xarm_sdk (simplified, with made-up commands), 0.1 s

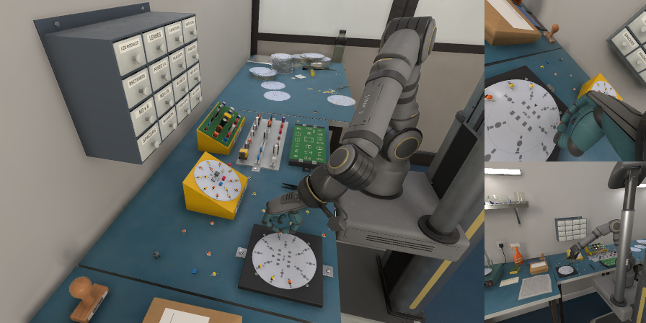R 327 311 31, 0 0 -100, 100 -6 0, 0, tips 15 29 91, 16 45 93, 6 36 59. Base. Camera 325 704 488, 18 -80 -58, -97 -22 1
arm.set_servo_cartesian([327.4, 310.7, 30.7, -180.0, 0.2, 86.7])
arm.set_gripper_position(0)
arm.move_thumb(14.6, 29.5, 90.9)
arm.move_index(15.6, 44.7, 92.7)
arm.move_middle(5.7, 36.3, 59.1)
base.move(0.0, 0.0, 0.0)

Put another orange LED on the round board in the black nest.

arm.set_servo_cartesian([329.4, 311.2, 24.8, -179.8, 0.1, 87.0])
arm.move_thumb(14.8, 31.4, 90.0)
arm.move_index(15.6, 41.7, 90.7)
arm.move_middle(5.6, 36.4, 58.6)
